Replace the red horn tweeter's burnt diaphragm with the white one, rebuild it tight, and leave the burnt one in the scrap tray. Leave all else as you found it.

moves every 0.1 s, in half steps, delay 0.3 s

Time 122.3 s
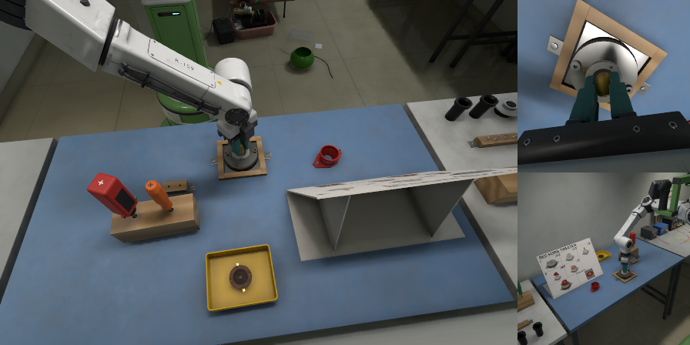C559 R487647356500600500583500556020e425536342

R500500503500616500500
R500500503500614500500
R500500503500614500500
R501500502500614500500
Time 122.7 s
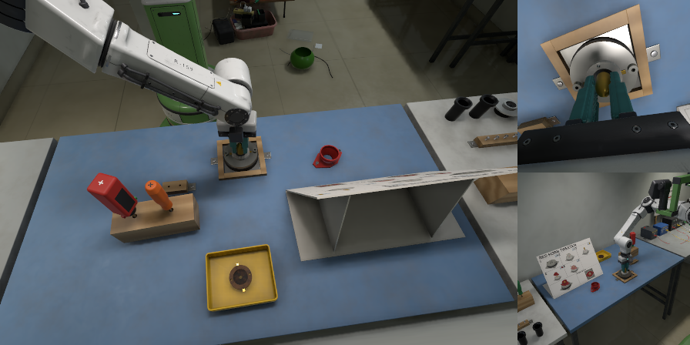C559 R487647356500600500597500477020e424537342

R501500502500616500500
R501500502500616500500
R501500502499614498500
R501500502499614498500
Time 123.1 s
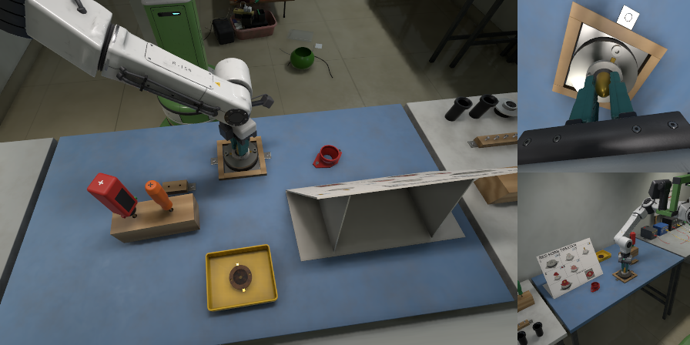C559 R486647356500600500549500413020e422539342

R501500502500614500500
R501500502500614500500
R501500502500614500500
R501500502500616500500
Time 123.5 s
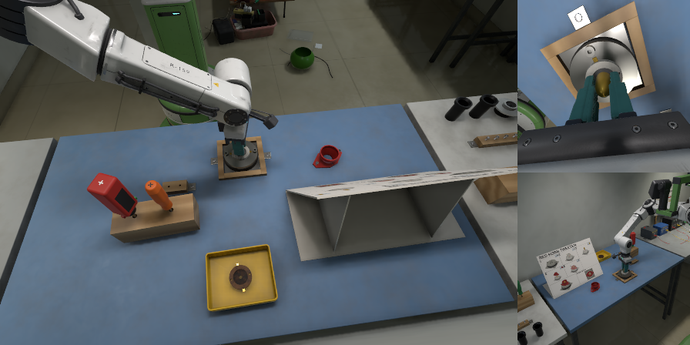C559 R486647357500600500469500405020e420542342

R501500502500616500500
R501500502500614500500
R501500502500614500500
R501500502500614500500
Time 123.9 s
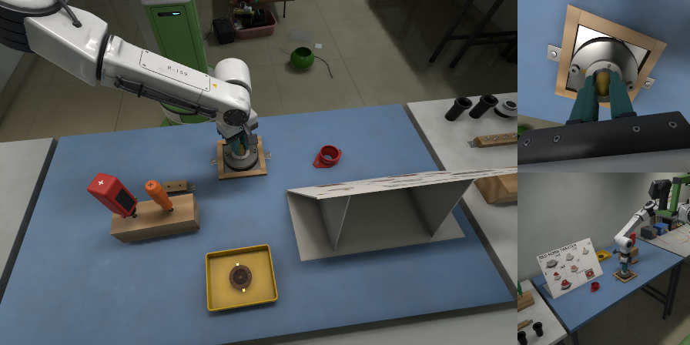C559 R487647357500600500409500458020e418545342

R501500502500614500500
R501500502500614500500
R501500502500614500500
R500500503500608500500
